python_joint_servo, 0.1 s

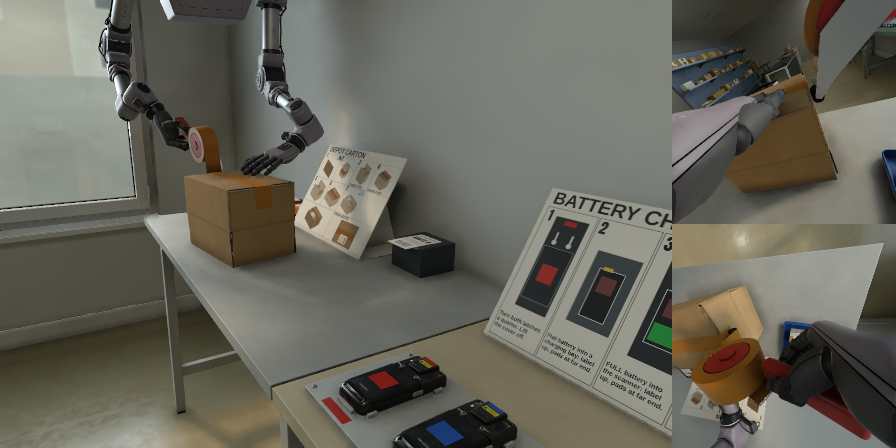R joints -52 10 106 -109 40 -94, 167 -103 295, 59 80 -12, -12 -6 -99, 16, tips 22 30 124, 22 63 125, 5 59 124, -11 46 116, -25 30 93. L joints -3 -3 79 52 -69 -75, 356 75 169, -8 -33 -94, -47 84 -26, 29, tips 56 -104 74, 30 -143 97, 5 -153 103, -20 -146 96, -44 -123 85. Torso joints 797. Base. Camera 1764 -371 434, -87 42 -26, 44 90 1
right.servo_j([-0.910, 0.175, 1.843, -1.907, 0.704, -1.636])
right.gripper.move(0.016)
right.move_thumb(0.022, 0.030, 0.124)
right.move_index(0.022, 0.063, 0.125)
right.move_middle(0.005, 0.059, 0.124)
right.move_ring(-0.011, 0.046, 0.116)
right.move_little(-0.025, 0.030, 0.093)
left.servo_j([-0.052, -0.058, 1.387, 0.909, -1.198, -1.312])
left.gripper.move(0.029)
left.move_thumb(0.056, -0.104, 0.074)
left.move_index(0.030, -0.143, 0.097)
left.move_middle(0.005, -0.153, 0.103)
left.move_ring(-0.020, -0.146, 0.096)
left.move_little(-0.044, -0.123, 0.085)
torso.move(0.797)
base.move(0.000, 0.000, 0.000)

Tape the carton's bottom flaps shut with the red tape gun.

right.servo_j([-0.906, 0.164, 1.814, -1.835, 0.686, -1.738])
right.gripper.move(0.001)
right.move_thumb(0.019, 0.062, 0.110)
right.move_index(0.020, 0.043, 0.118)
right.move_middle(0.005, 0.052, 0.121)
right.move_ring(-0.011, 0.040, 0.112)
right.move_little(-0.024, 0.025, 0.087)
left.servo_j([-0.039, -0.070, 1.360, 0.854, -1.214, -1.275])
left.gripper.move(0.028)
left.move_middle(0.005, -0.150, 0.106)
left.move_ring(-0.019, -0.135, 0.107)
left.move_little(-0.043, -0.118, 0.090)
